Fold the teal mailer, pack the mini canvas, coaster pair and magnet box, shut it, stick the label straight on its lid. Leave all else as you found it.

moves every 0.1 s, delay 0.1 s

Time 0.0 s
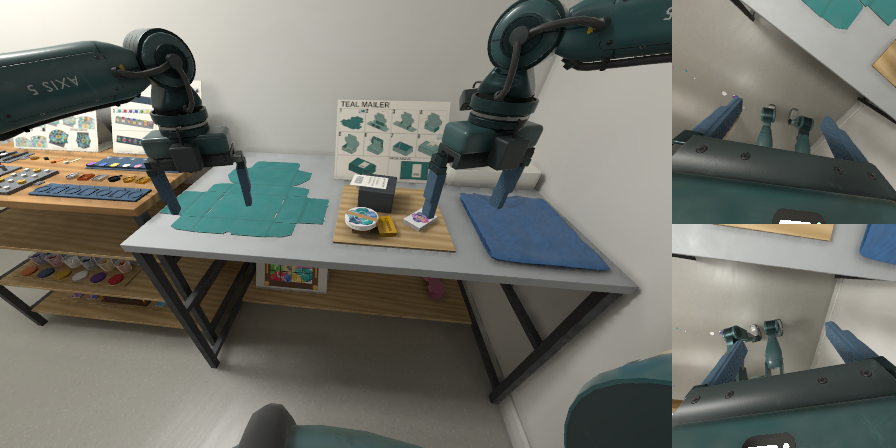C537 R548554329500600499597500524110e603492279 L444562340500600499597501523110e401517280

hold
B501501499
B505504497
B509509495
B514513492
B519517489
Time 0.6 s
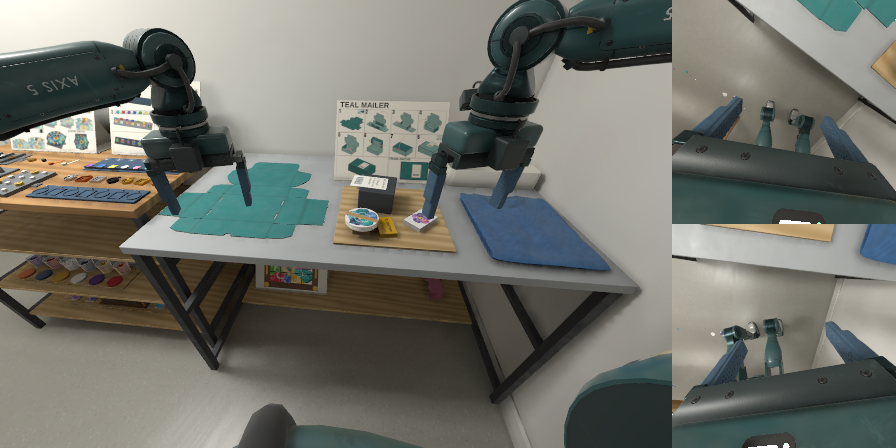C537 R548554329500600500597500524110e603492279 L444562340499600499597501523110e400517280

B524521486
B527524484
B530527482
B534530480
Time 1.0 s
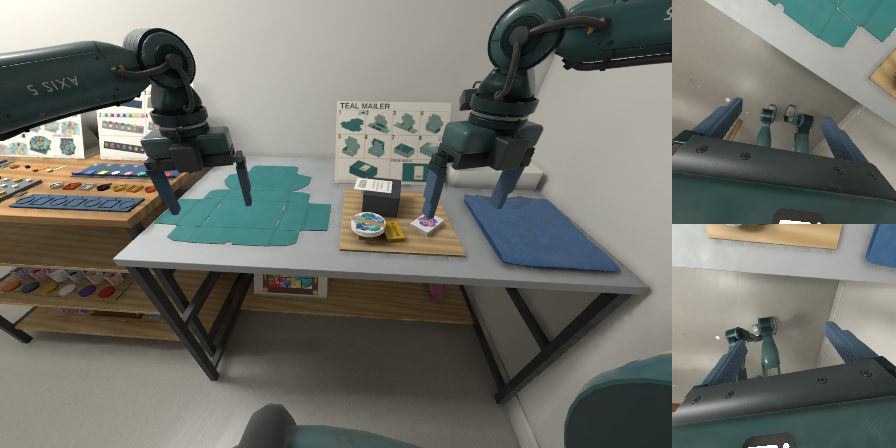C537 R548554329500600500597500524110e603492279 L444562340499600499597501523110e401517280

B536532478
B538534477
B540536476
B542537475
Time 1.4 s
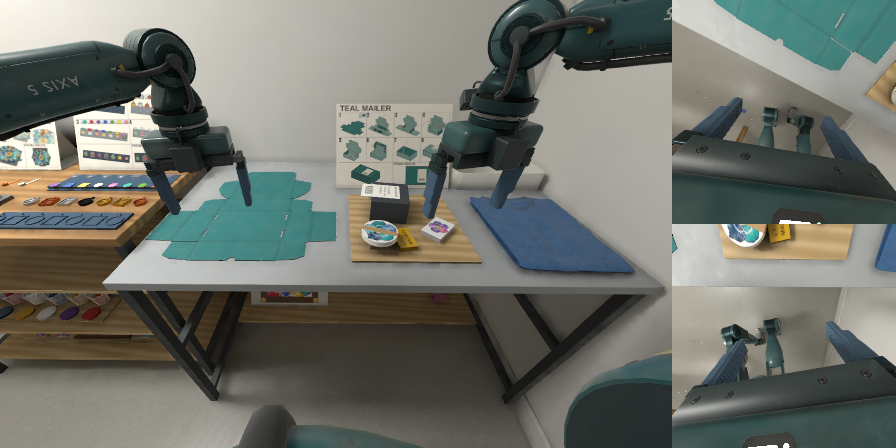C537 R548554329500600500597500524110e603492279 L444562340499600499597501523110e401517280

B543538475
B543538475
B542537475
B541536475
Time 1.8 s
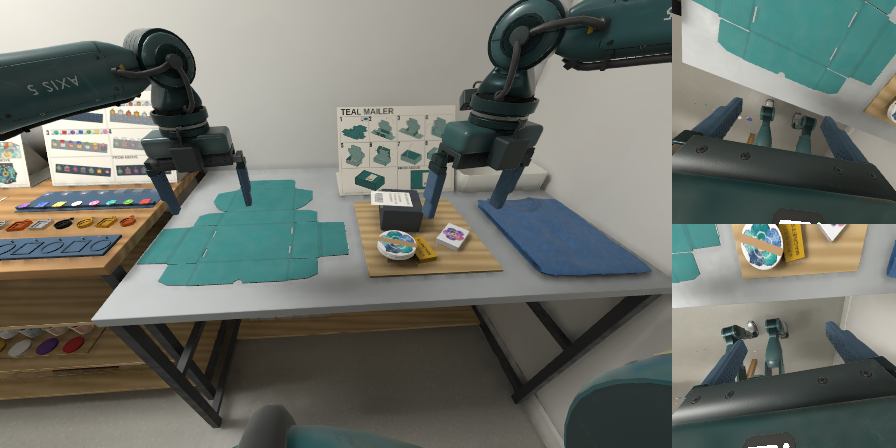C537 R548554329500600500597500524110e603492279 L444562340499600499597501523110e401517280

B539534476
B538533477
B535531479
B531528482
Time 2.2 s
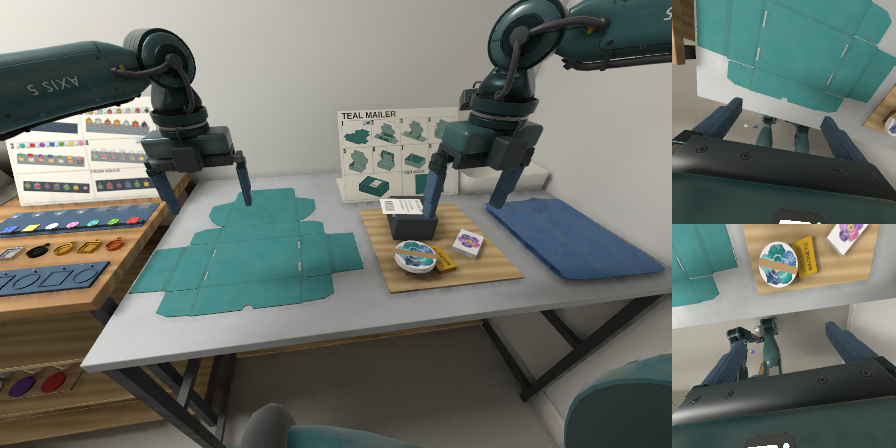C537 R548554329500600500597500524110e603492279 L444562340499600499597501523110e401517280

B528526483
B524522486
B521518488
B516514490
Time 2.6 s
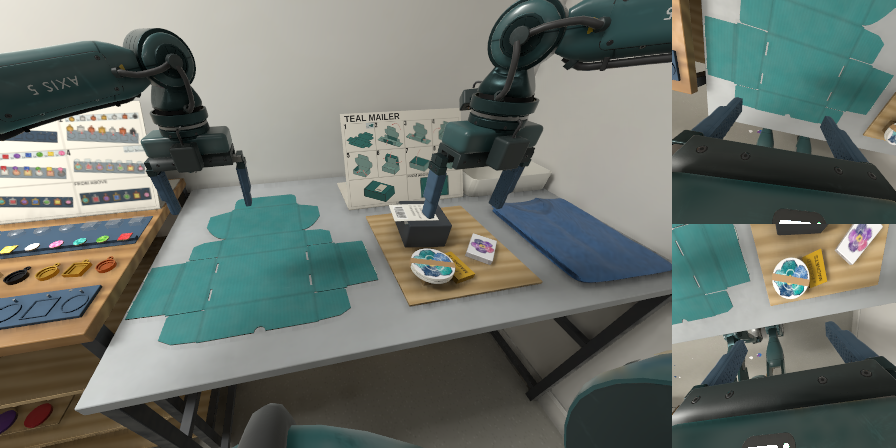C537 R548554329500600499597500524110e603492279 L444562340500600499597501523110e401517280

B512511493
B506506496
hold
hold
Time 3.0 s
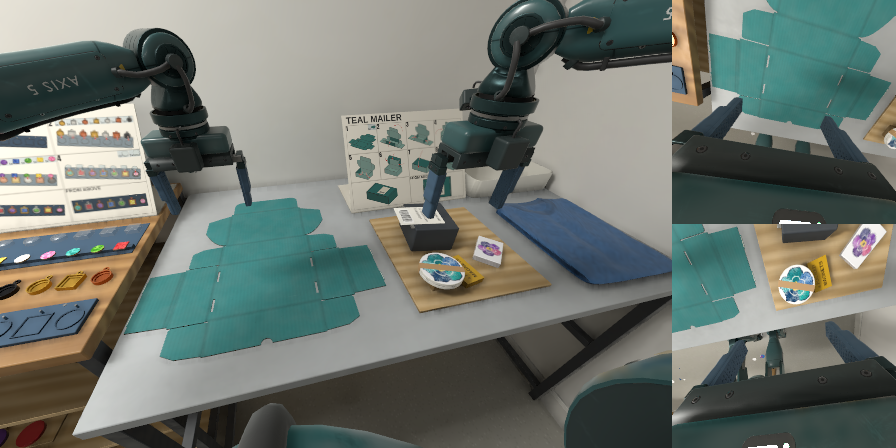C537 R548554329500600499597500524110e603492279 L444562340500600499597501523110e401517279

hold
hold
hold
R501500500
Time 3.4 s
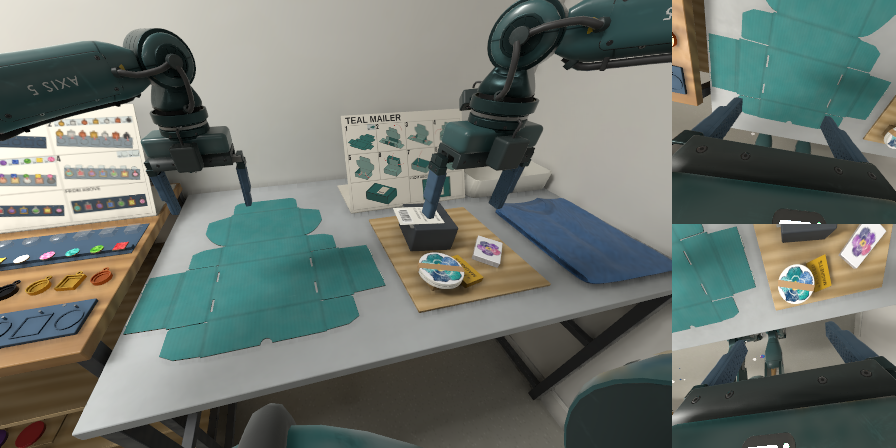C537 R548554329500600499597500524110e603492279 L444562340499600499597501523110e401517280

R503500500500501500500
R507499501501503501500
R511499501501504501500
R515499501501506502500e510504490
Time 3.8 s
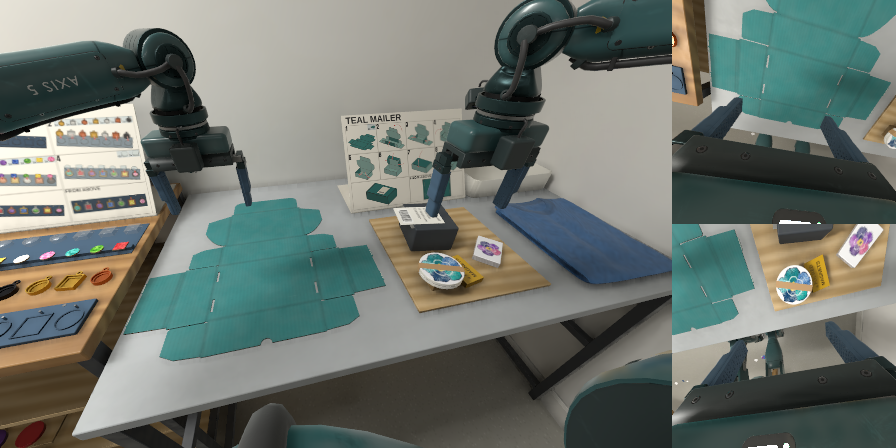C537 R550554330499600500598501521110e604492278 L444562340500600499597501523110e401517280

R519499502501507503500e512505487
R522500501501509503500e515509486
R524502500501510504500e517512485
R525504499501510505500e519516483
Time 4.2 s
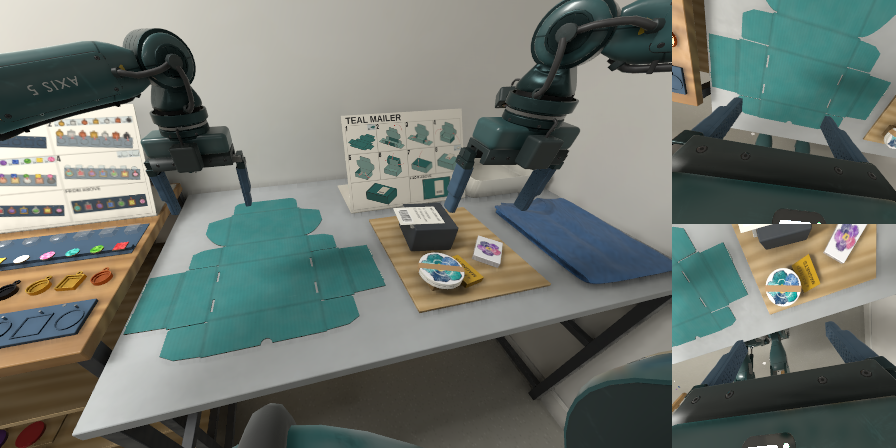C537 R559554330495600502599505510110e609495273 L444562340500600499597501523110e401517280

R526506498501510506500e520519483
R525509497500511506500e520522484
R522512496499511507500e519525485
R518516496498509508500e519530487
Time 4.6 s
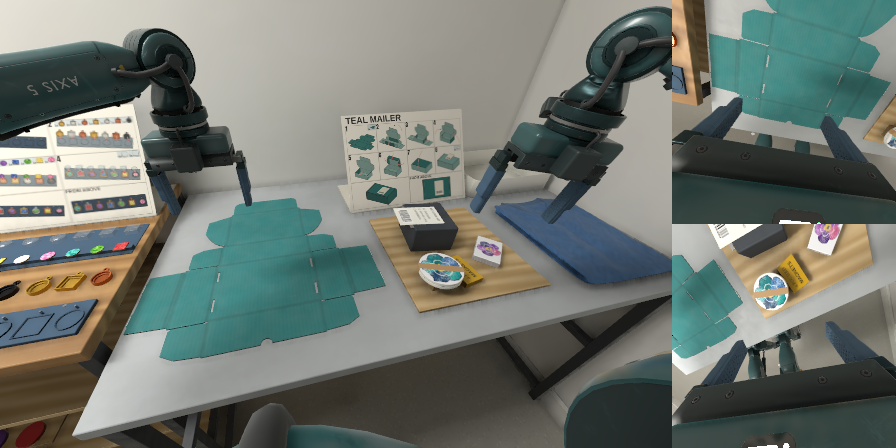C537 R569557329486599504599515494110e618504266 L444562340500600499597501523110e401517280

R513519496498508509500
R508522497498507510500
R500524497497506510500e512539499
R493525498496504510500e509541504
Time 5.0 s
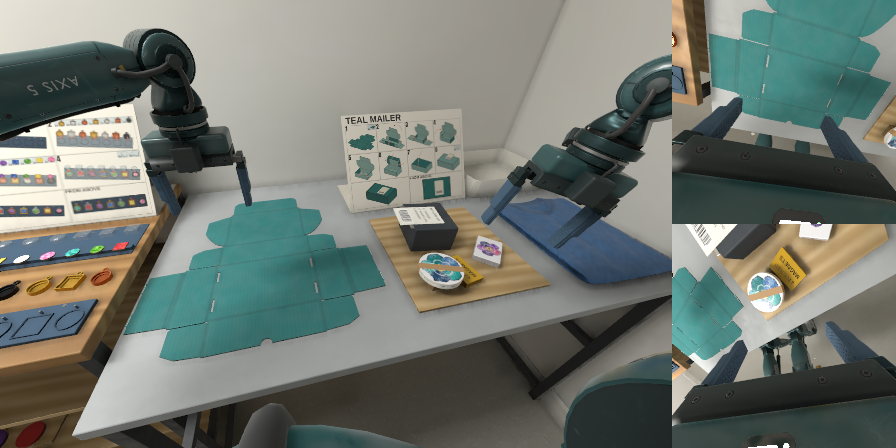C537 R574565328471596504594529482110e626518261 L444562340500600499597501523110e401517280

R485526499495501509500e506541509
R478526501496500509500e503539514
R471525501496499508500
R465522502496497506500e494535525
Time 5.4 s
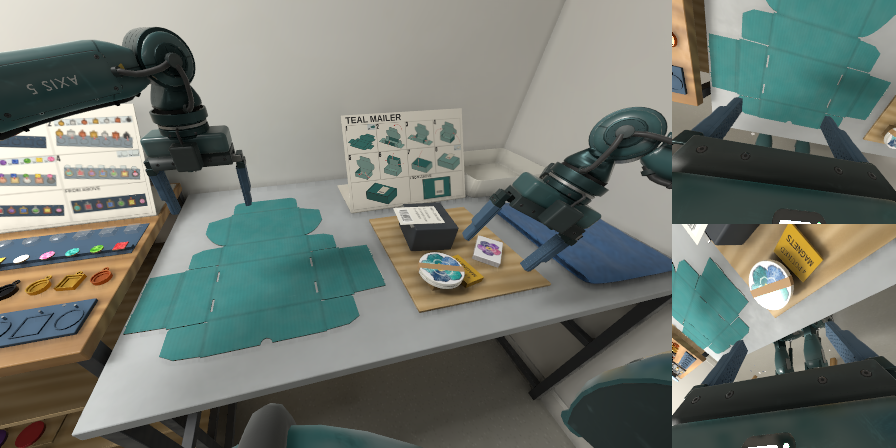C537 R566576328458591498589540478110e629535265 L444562340500600499597501523110e401517280

R461521502495495504500e490532530
R458517503497493503500e486523533
R456513502498492501500e483516535
R456510499498491499500e480512536
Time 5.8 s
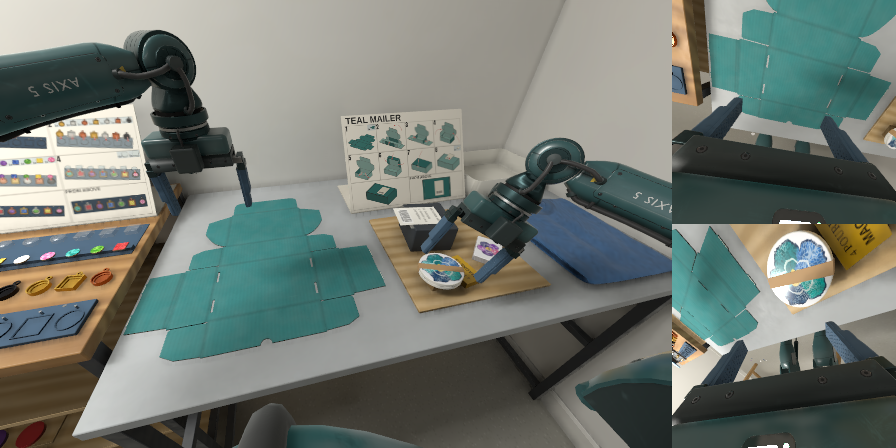C537 R549584329454588489588544483110e624548277 L444562340499600499597501524110e401516280

R458508498500490497500e478507535
R460507497501490496500e476502534
R463505497502491494500e475495533
R467504497503491493500e475488531
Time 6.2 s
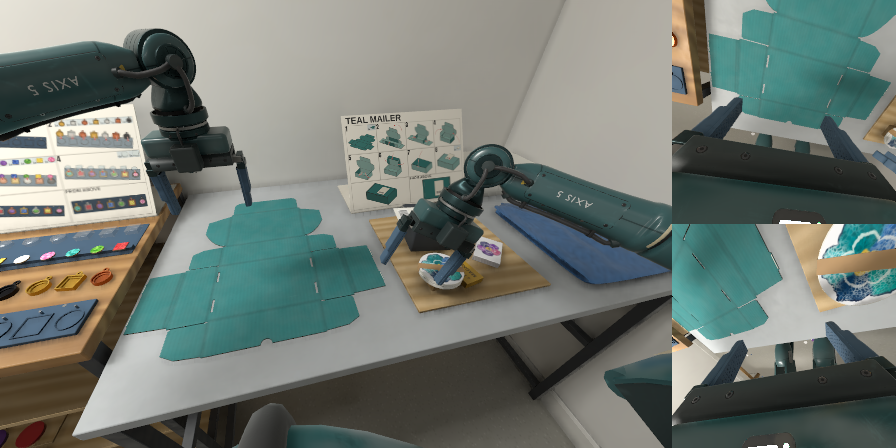C537 R532588328461590483592539496110e615552292 L444562340499600499597501523110e401517280

R471503497505491492500e475485528
R477502497505492491500e476484524
R481501498506493490500e476480522
R485501500506494490500e478479519
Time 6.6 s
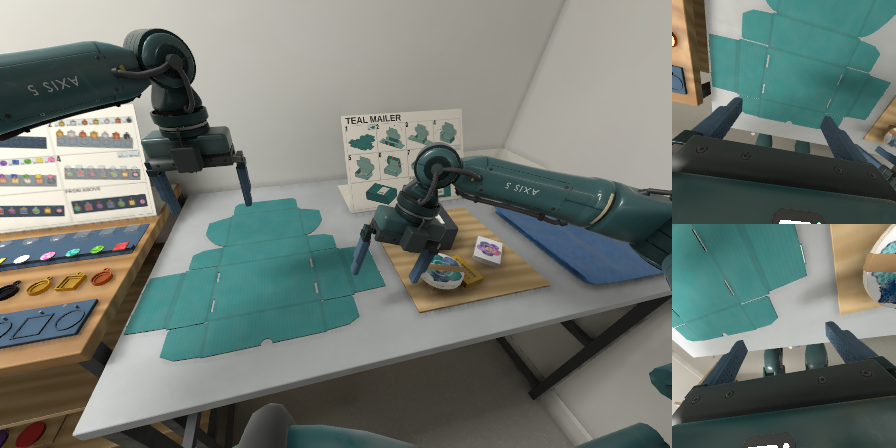C537 R520590326476596485596526510110e604546305 L444562340499600499597501523110e401517280

R489501501506495491500e480481514
R492500501506495491500e481480512
R495500502506496492500e483481509
R497499503505497493500e488484506
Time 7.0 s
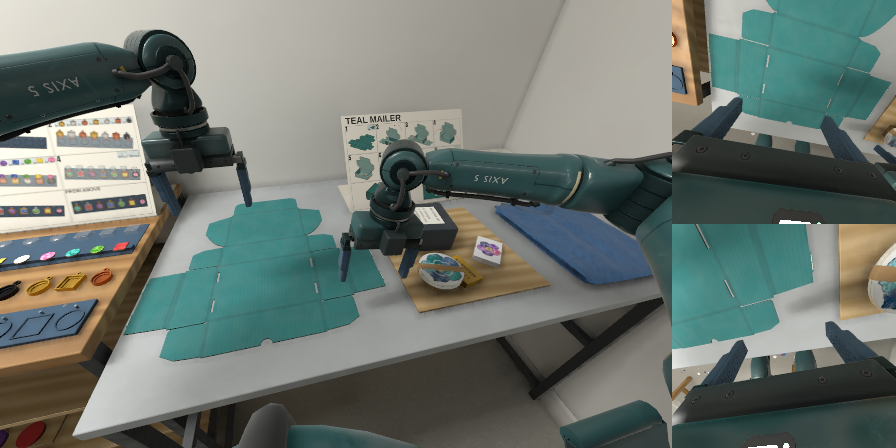C537 R516590327491599493597511520110e595538311 L444562340499600499597501523110e401517280

R498500502505498494500e488486505
R499499502504498495500
R500499502503499497500
Re497495501
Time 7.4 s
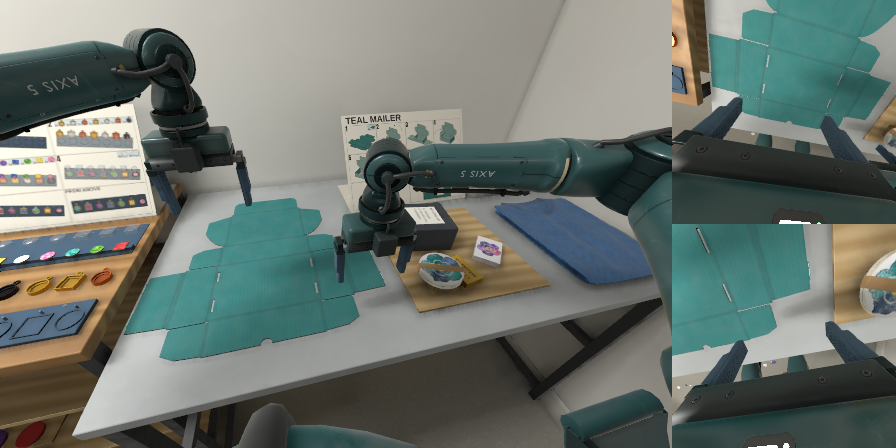C537 R515589328499600499597501523110e590531314 L444562340499600499597501523110e401517280

R500500500500500499500
hold
hold
hold
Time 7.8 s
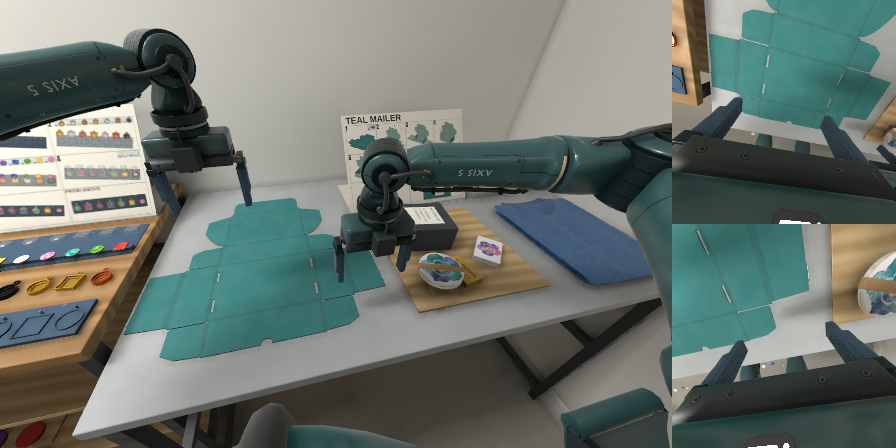C537 R515589328500600500597500523110e589530314 L444562340499600499597501523110e401517280

R500506500500500500480 L489511488500500500480
R499511500500500500461 L478521476500500500461
R498513499 L472526471
R499513499500500500460 L474525472500500500460
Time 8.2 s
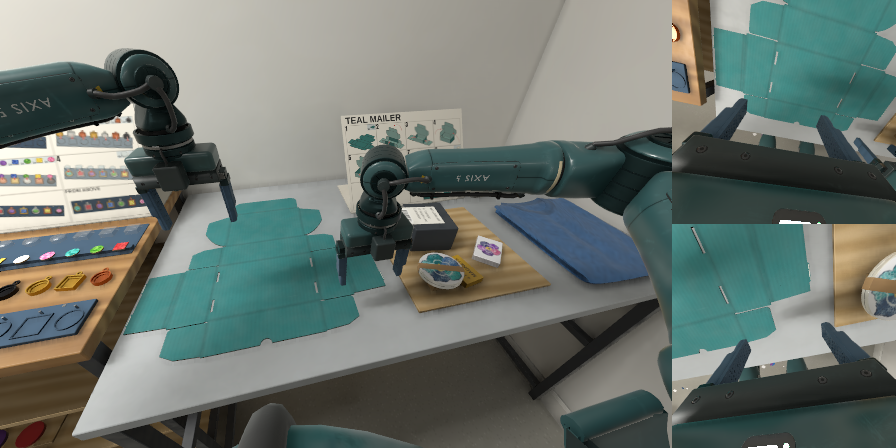C537 R515592328500600500597500523095e589532314 L438568333499600499597501523093e394519276

R500513499500500500460 L475526472500500500462
R499513500501500500460 L474526471500500500460
R498512500501499500460 L473525472500500499461
R499513500500499500460e499502501 L475526472500500499460
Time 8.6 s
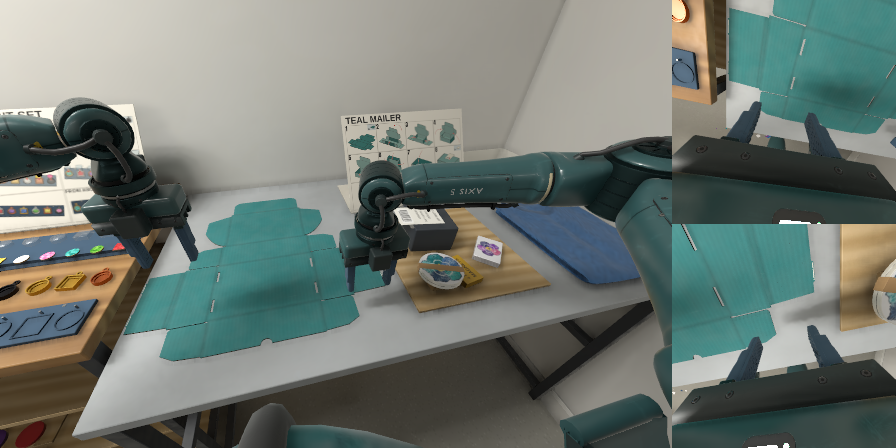C537 R515598328500600500597500523059e588534315 L427579321500600500597500523057e381525264

R499513500500500501460 L477529474500500500460
R499512500500500501460 L478533477499500501460e484512474
R499513499500500500463 L482537481499500500465
R499513500 L486540485
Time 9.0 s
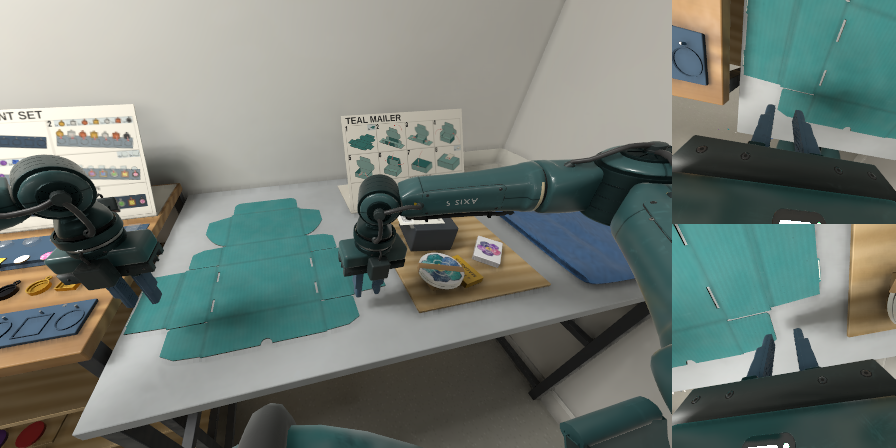C537 R514604328500600500597500523023e587536315 L417592310500600500597500523021e373531251

R499513500 L488543487500500500500
R499512500 L490540490
L494525494
R500502500 L498508498
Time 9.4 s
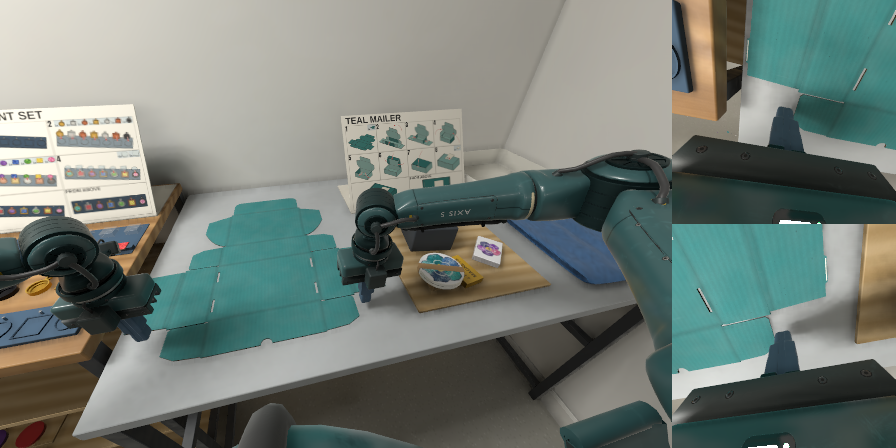C537 R514609328500600500597500523000e586538316 L412610305500600500597500523000e369538245

hold
L500500500
R500502500 L500501500
R500509502 L503509501
R499516504 L505517502
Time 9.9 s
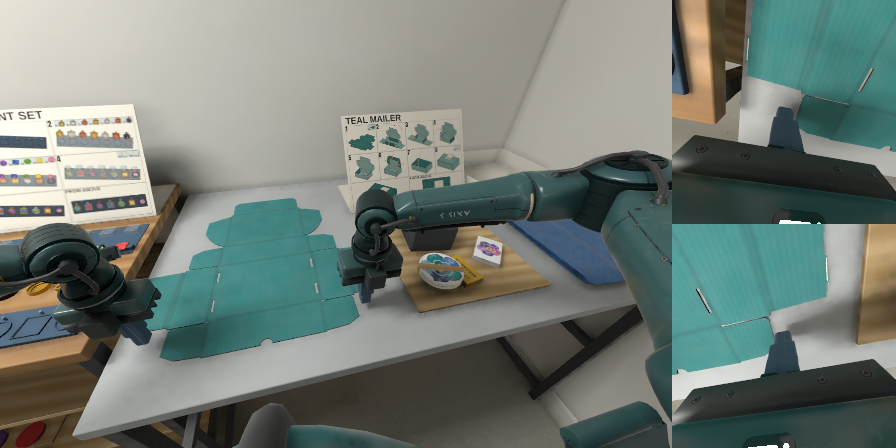C537 R514609328500600500597500523000e586539316 L412610305500600500597500523000e369539245

R498515503 L505517502
R496511500 L505512501
R493506499 L507505501
R488505497e495503503 L511503502e504498509
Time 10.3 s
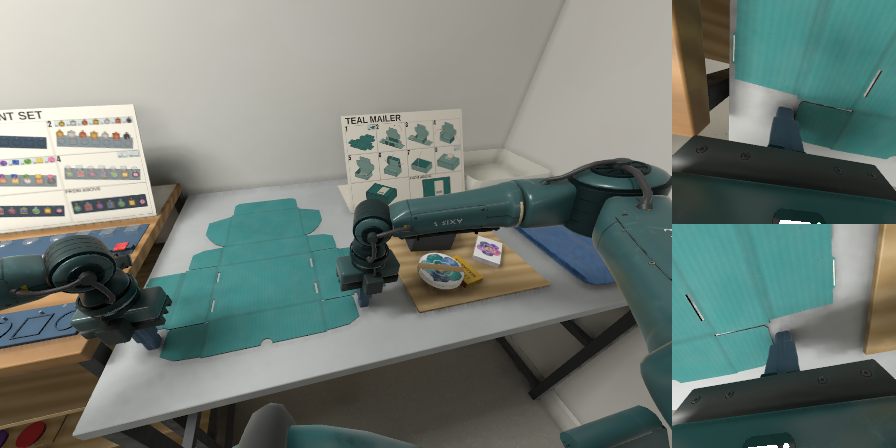C537 R513614329500600501597500523000e585541317 L414616306500600500597500523000e370541248

R487502497e492501504 L510500502
R491498498e497499502 L505497501
R492494498499500505500e503499499 L504493501501500496500
R492491499498500509500 L506489502502500492500
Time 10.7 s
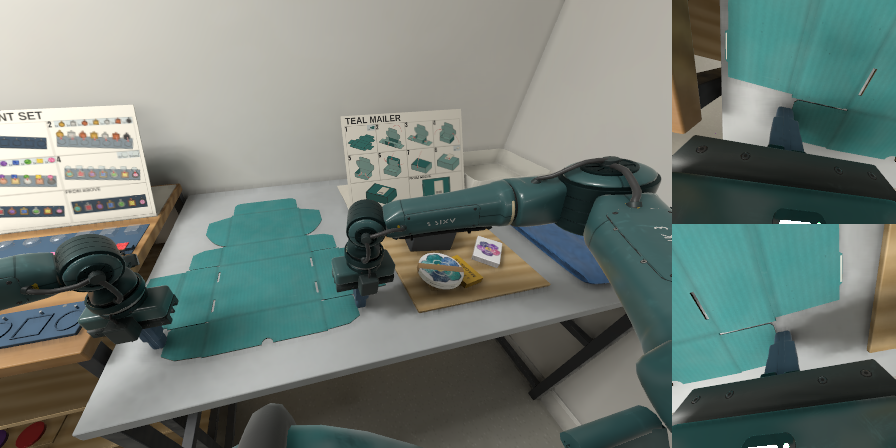C537 R512614329502600500597498523000e582541318 L416616306499600499597502523000e371541250

R491488498497499514500 L509487502503501487500
R489486497496499517500 L511486502504501483500
R484484496496500519500 L515485503505501481500
R479484495496500519500 L520485505505501481500
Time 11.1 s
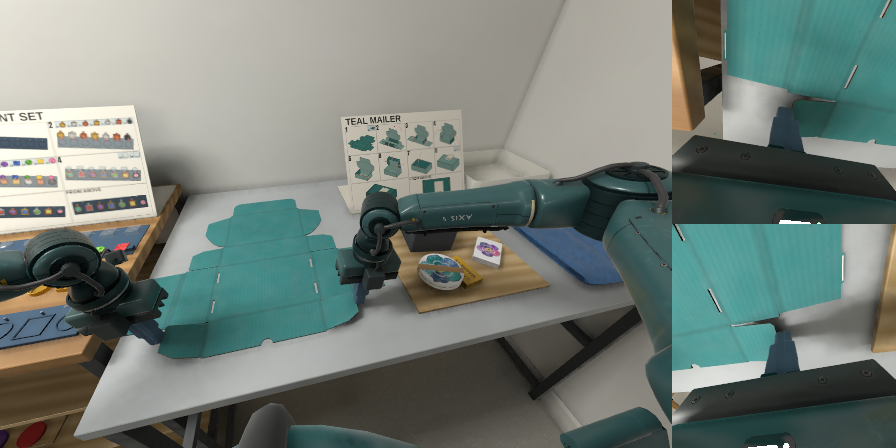C537 R510610329487599497596514523000e589542315 L417611306513599503596487523000e369541243

R473488493497500515500 L526488506503501486500
R468494492498500510500 L531494507502501491500
R469500493 L530500507501500496500
R472498494 L527498506
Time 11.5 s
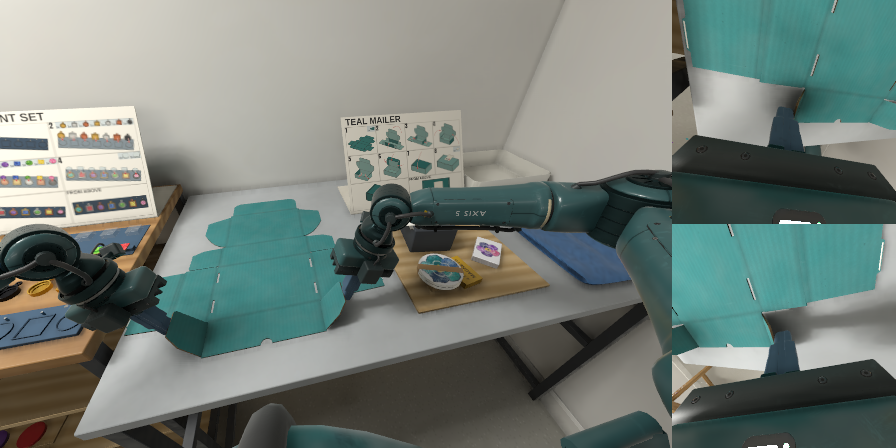C537 R501605326468594493592533522000e591544313 L426606308532595507592468522000e368542242

R475502494500500501500 L525502505500500499500
R475507494e478501510 L525507506e507499521
R477511494e477501509 L523511506
R478513495e480506507 L522513505
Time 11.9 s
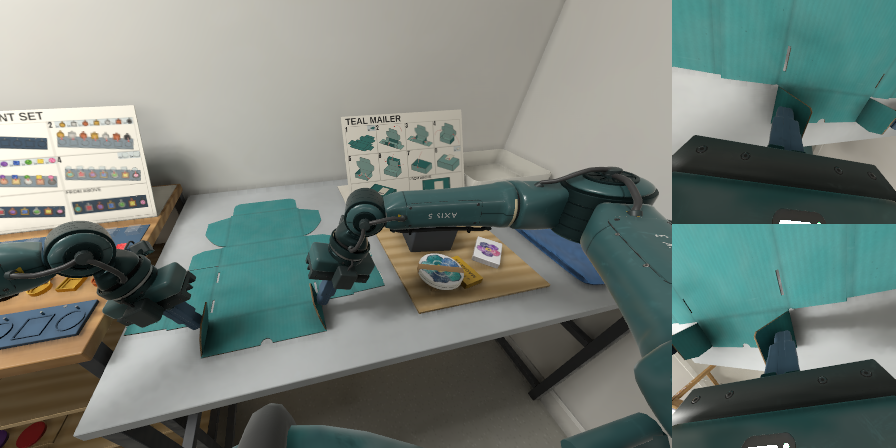C537 R490605323467594492591534522000e582544318 L437607311533594507592466522000e371541250

R481516495e480508506 L519517505
R484518496e485510504 L516518504
R491514497e491508502 L509514502
R497506498 L505505500
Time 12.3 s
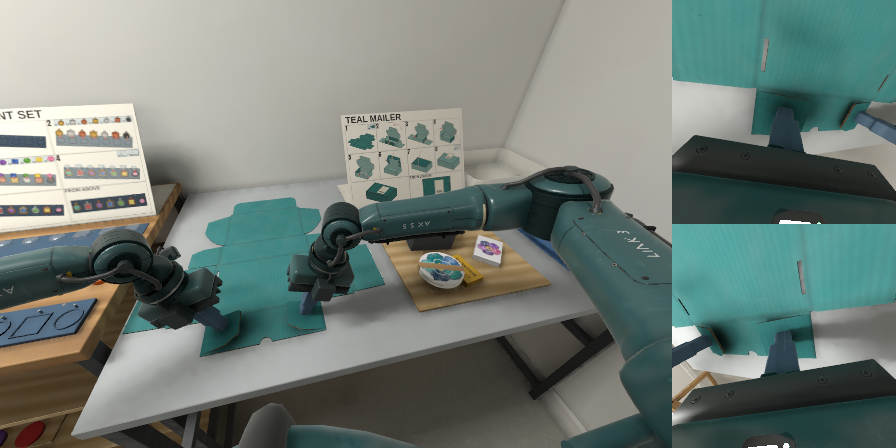C537 R482611322467594493592534522000e574546320 L445613313533594507592466522000e375543257

R506506490499499501500 L512505491
R515503482 L518502483
R524489487 L505489483
R529474500 L483474489
